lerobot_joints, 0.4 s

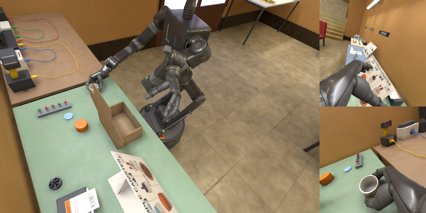R joints 32 22 -47 83 15 -31 90, 583 -27 823, 28 76 -59, 94 -34 0, 51, tips 15 14 124, 24 80 125, 6 81 126, -10 41 57, -22 42 52. L joints 50 -7 35 137 -41 -89 43, 391 500 1184, 82 27 -51, 25 -96 -12, 96, tips 15 12 123, 21 -106 124, 4 -106 125, -13 -107 122, -28 -104 102. Torso joints 320. Base. Camera 601 848 1648, -35 -55 -76, -91 39 14
{"right_j1.pos": 31.6, "right_j2.pos": 21.6, "right_j3.pos": -47.1, "right_j4.pos": 83.0, "right_j5.pos": 14.6, "right_j6.pos": -30.9, "right_j7.pos": 90.4, "right_grip.pos": 54, "right_thumb_x.pos": 14.8, "right_thumb_y.pos": 13.8, "right_thumb_z.pos": 124.2, "right_index_x.pos": 23.8, "right_index_y.pos": 79.8, "right_index_z.pos": 125.2, "right_middle_x.pos": 6.5, "right_middle_y.pos": 80.6, "right_middle_z.pos": 125.6, "right_ring_x.pos": -9.9, "right_ring_y.pos": 41.4, "right_ring_z.pos": 57.0, "right_little_x.pos": -21.7, "right_little_y.pos": 41.7, "right_little_z.pos": 51.6, "left_j1.pos": 50.0, "left_j2.pos": -6.7, "left_j3.pos": 34.9, "left_j4.pos": 137.1, "left_j5.pos": -41.3, "left_j6.pos": -89.4, "left_j7.pos": 42.8, "left_grip.pos": 100, "left_thumb_x.pos": 15.0, "left_thumb_y.pos": 12.0, "left_thumb_z.pos": 123.1, "left_index_x.pos": 21.1, "left_index_y.pos": -105.6, "left_index_z.pos": 124.2, "left_middle_x.pos": 4.0, "left_middle_y.pos": -106.2, "left_middle_z.pos": 125.3, "left_ring_x.pos": -12.6, "left_ring_y.pos": -106.9, "left_ring_z.pos": 121.5, "left_little_x.pos": -28.1, "left_little_y.pos": -104.4, "left_little_z.pos": 102.2, "t1.pos": 319.8, "forward.pos": 0.0, "left.pos": 0.0, "turn_left.pos": 0.0}

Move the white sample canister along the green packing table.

{"right_j1.pos": 31.1, "right_j2.pos": 21.0, "right_j3.pos": -46.9, "right_j4.pos": 82.2, "right_j5.pos": 13.9, "right_j6.pos": -30.3, "right_j7.pos": 90.4, "right_grip.pos": 45, "right_thumb_x.pos": 15.0, "right_thumb_y.pos": 15.8, "right_thumb_z.pos": 124.2, "right_index_x.pos": 23.9, "right_index_y.pos": 78.9, "right_index_z.pos": 125.3, "right_middle_x.pos": 6.7, "right_middle_y.pos": 79.6, "right_middle_z.pos": 125.6, "right_ring_x.pos": -10.0, "right_ring_y.pos": 42.3, "right_ring_z.pos": 56.1, "right_little_x.pos": -21.6, "right_little_y.pos": 41.5, "right_little_z.pos": 50.7, "left_j1.pos": 50.0, "left_j2.pos": -6.7, "left_j3.pos": 34.9, "left_j4.pos": 137.1, "left_j5.pos": -41.3, "left_j6.pos": -89.4, "left_j7.pos": 42.8, "left_grip.pos": 100, "left_thumb_x.pos": 15.0, "left_thumb_y.pos": 11.9, "left_thumb_z.pos": 123.1, "left_index_x.pos": 21.1, "left_index_y.pos": -105.6, "left_index_z.pos": 124.2, "left_middle_x.pos": 4.0, "left_middle_y.pos": -106.2, "left_middle_z.pos": 125.3, "left_ring_x.pos": -12.6, "left_ring_y.pos": -106.9, "left_ring_z.pos": 121.5, "left_little_x.pos": -28.2, "left_little_y.pos": -104.4, "left_little_z.pos": 102.2, "t1.pos": 319.8, "forward.pos": 0.0, "left.pos": 0.0, "turn_left.pos": 0.0}
